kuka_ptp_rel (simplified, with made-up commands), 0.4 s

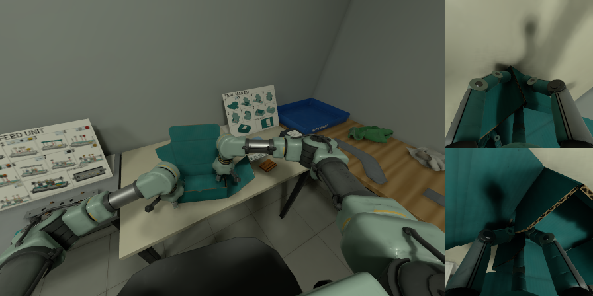R joints 75 32 -90 96 94 -89 10, 551 -131 840, 21 8 -98, 11 99 10, 0, tips 0 -6 144, 2 7 145, -7 4 146. L joints 59 24 -74 112 86 -125 7, 501 87 844, 36 5 -93, 35 92 18, 35, tips 0 15 146, 22 -11 148, -31 -18 153. Torso joints 368. Base. Camera 107 -21 1412, 74 -19 -65, -25 -97 0

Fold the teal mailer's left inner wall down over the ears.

R: PTP_REL {A1 0.01, A2 0.07, A3 -0.01, A4 0.14, A5 -0.03, A6 -0.01, A7 0.08}
R: GRIP(43.1)
L: PTP_REL {A1 0.17, A2 -0.49, A3 -0.26, A4 -0.14, A5 0.13, A6 -0.24, A7 0.54}
L: GRIP(24.0)
L: SET_thumb({thumb_x 0.0, thumb_y -22.8, thumb_z -19.3})
L: SET_index({index_x -38.9, index_y 22.2, index_z -35.5})
L: SET_middle({middle_x 47.6, middle_y 27.0, middle_z -32.2})
